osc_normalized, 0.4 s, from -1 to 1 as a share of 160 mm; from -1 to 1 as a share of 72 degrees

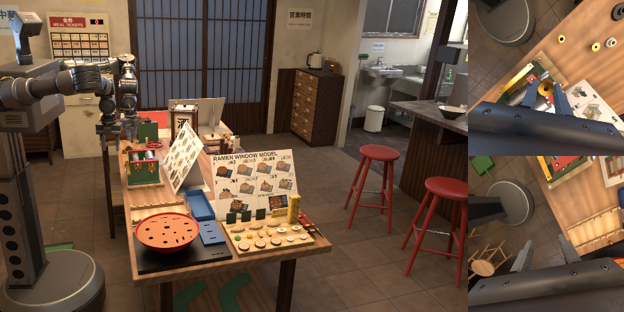R 430 -120 282, -1 1 -100, 100 0 -1, 49. L 457 217 212, 1 0 -100, 62 79 1, 29. Base. Camera 885 -1792 941, 7 92 -38, 100 -5 4

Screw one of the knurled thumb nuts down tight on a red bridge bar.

[0.000, 0.000, 0.000, 0.000, 0.000, 0.000, 0.10, 0.317, -0.620, 0.063, 0.001, -0.001, 0.232, 1.00, 0.000, 0.000, 0.000]
